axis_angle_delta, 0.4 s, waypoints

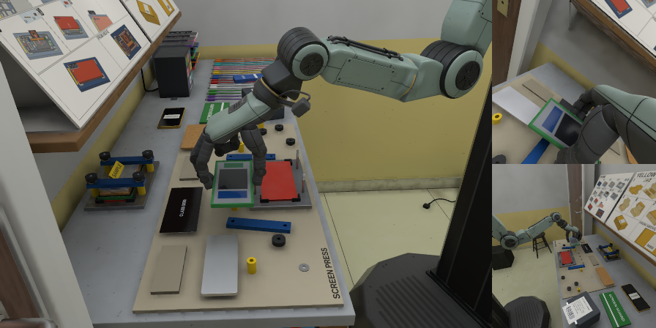R 676 -9 107, 4 -1 -100, 94 -33 4, 72, tips 20 7 149, 31 98 150, 8 98 149, -13 52 67. Base. Camera 853 602 504, -28 -82 -50, -94 34 -3

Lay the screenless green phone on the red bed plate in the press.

position: -7.9 -4.9 2.2; rotation: -0.21 0.96 -0.16 0.6; gripper: 5.7; thumb: 0.1 1.2 0.0; index: -0.1 -0.5 -0.1; middle: 0.0 -0.5 -0.1; ring: 0.0 0.0 0.0
base: 0.0 0.0 0.0
